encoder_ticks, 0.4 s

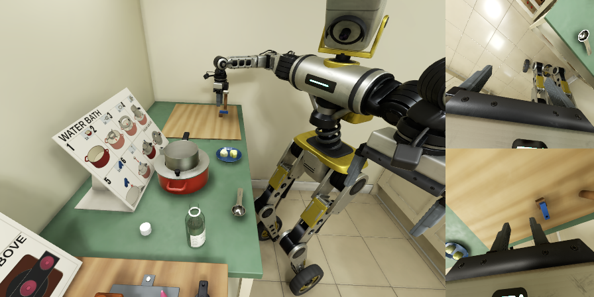R joints 101 119 -102 115 -96 90 34, 214 -530 121, 0 0 -100, -62 -79 0, 41. L joints 146 87 -124 126 106 -106 40, 300 355 261, 0 0 -100, 0 -100 0, 110. Torso joints 408. Base. Camera 673 460 530, -37 -75 -55, -91 42 3
3198,3400,882,3351,958,3067,2439,41,3713,3035,638,3478,3251,838,2507,110,408,0,0,2048

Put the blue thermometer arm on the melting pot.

3177,3467,891,3274,950,3045,2155,41,3711,3036,636,3479,3248,840,2507,110,409,0,0,2048
